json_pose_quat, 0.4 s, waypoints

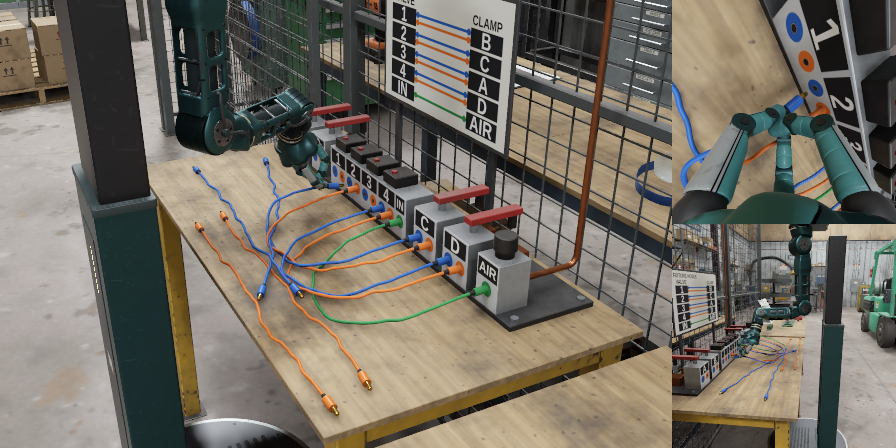R 377 189 886, 54 6 -84, 50 -82 27, 1, tips 0 -7 154, -10 -6 133, -7 4 149. Base. Camera -299 -1374 1605, 37 82 -44, 91 -42 -2
{"arm": {"position": [0.377, 0.189, 0.886], "rotation": [0.058, 0.913, 0.293, 0.278], "gripper": 0.001, "thumb": [0.000, -0.007, 0.154], "index": [-0.010, -0.006, 0.133], "middle": [-0.007, 0.004, 0.149]}, "base": [0.000, 0.000, 0.000]}

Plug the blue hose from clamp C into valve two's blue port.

{"arm": {"position": [0.383, 0.187, 0.880], "rotation": [0.061, 0.915, 0.286, 0.279], "gripper": 0.003, "thumb": [0.000, 0.008, 0.149], "index": [-0.009, -0.005, 0.134], "middle": [0.008, -0.005, 0.137]}}
